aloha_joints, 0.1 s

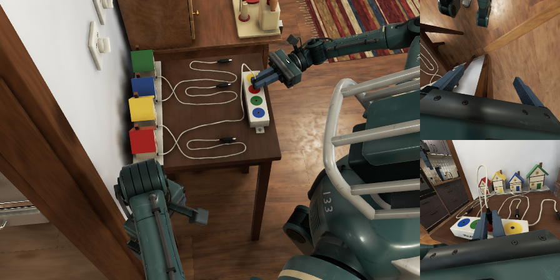R joints 68 86 -98 100 15 47 -126, 452 -304 819, 51 86 -9, 86 -51 1, 12. L joints -18 134 40 110 134 -88 42, 369 253 1006, 0 0 -100, 0 100 0, 110. Torso joints 228. Base. Camera 117 426 1769, 31 -44 -84, -85 -52 -4
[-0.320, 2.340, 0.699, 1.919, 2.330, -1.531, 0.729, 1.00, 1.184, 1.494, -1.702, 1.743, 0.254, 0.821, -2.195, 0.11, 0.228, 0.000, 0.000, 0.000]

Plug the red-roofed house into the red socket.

[-0.321, 2.341, 0.699, 1.918, 2.331, -1.531, 0.729, 1.00, 1.173, 1.486, -1.706, 1.733, 0.265, 0.826, -2.214, 0.00, 0.228, 0.000, 0.000, 0.000]
